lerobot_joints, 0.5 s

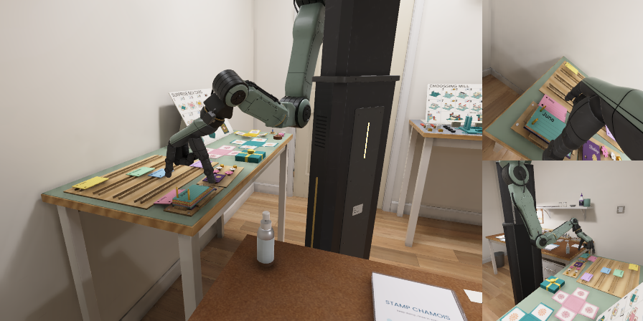R joints -113 11 101 -35 -98 63, -11 502 80, -1 -1 -100, 76 64 -1, 81, tips 19 -12 148, 19 124 149, 8 52 90, -13 49 79. Torso joints 695. Base. Camera -705 721 342, 84 -46 -30, -49 -87 -1
{"j1.pos": -112.7, "j2.pos": 10.8, "j3.pos": 101.4, "j4.pos": -35.1, "j5.pos": -98.0, "j6.pos": 63.1, "grip.pos": 70, "thumb_x.pos": 19.5, "thumb_y.pos": -11.8, "thumb_z.pos": 147.7, "index_x.pos": 19.4, "index_y.pos": 124.1, "index_z.pos": 148.7, "middle_x.pos": 7.5, "middle_y.pos": 52.3, "middle_z.pos": 89.5, "ring_x.pos": -13.4, "ring_y.pos": 48.6, "ring_z.pos": 79.4, "t1.pos": 694.7, "forward.pos": 0.0, "left.pos": 0.0, "turn_left.pos": 0.0}

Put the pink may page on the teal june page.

{"j1.pos": -104.6, "j2.pos": 6.2, "j3.pos": 107.1, "j4.pos": -21.1, "j5.pos": -82.3, "j6.pos": 33.2, "grip.pos": 65, "thumb_x.pos": 19.6, "thumb_y.pos": -7.6, "thumb_z.pos": 148.9, "index_x.pos": 19.2, "index_y.pos": 119.6, "index_z.pos": 149.4, "middle_x.pos": 7.4, "middle_y.pos": 52.6, "middle_z.pos": 89.7, "ring_x.pos": -13.5, "ring_y.pos": 48.9, "ring_z.pos": 79.7, "t1.pos": 694.6, "forward.pos": 0.0, "left.pos": 0.0, "turn_left.pos": 0.0}
